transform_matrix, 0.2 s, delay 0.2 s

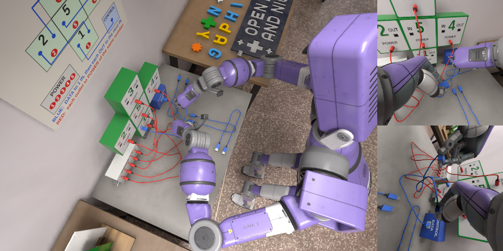R 589 -91 152, 52 -18 -83, 31 95 -1, 3, tips 14 34 124, 16 59 126, 7 45 63, -10 43 56. L 507 13 192, -13 -51 -85, -98 -4 17, 4, tips 17 -32 125, 16 -57 126, 7 -45 63, -10 -43 55. Base. Camera 370 337 1094, 14 -33 -93, -93 -36 -1
right matrix: -0.794 0.310 0.524 0.589 0.254 0.951 -0.179 -0.091 -0.553 -0.009 -0.833 0.152; gripper: 0.003; thumb: 0.014 0.034 0.124; index: 0.016 0.059 0.126; middle: 0.007 0.045 0.063; ring: -0.010 0.043 0.056
left matrix: 0.121 -0.985 -0.126 0.507 -0.857 -0.040 -0.514 0.013 0.501 0.170 -0.848 0.192; gripper: 0.004; thumb: 0.017 -0.032 0.125; index: 0.016 -0.057 0.126; middle: 0.007 -0.045 0.063; ring: -0.010 -0.043 0.055
base: 0.000 0.000 0.000

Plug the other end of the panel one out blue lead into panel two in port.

right matrix: -0.793 0.309 0.524 0.589 0.253 0.951 -0.177 -0.090 -0.553 -0.008 -0.833 0.152; gripper: 0.000; thumb: 0.016 0.044 0.121; index: 0.018 0.047 0.122; middle: 0.006 0.044 0.063
left matrix: 0.122 -0.985 -0.126 0.507 -0.857 -0.040 -0.514 0.014 0.501 0.171 -0.849 0.192; gripper: 0.000; thumb: 0.018 -0.042 0.122; index: 0.018 -0.047 0.123
base: -0.005 -0.027 0.135
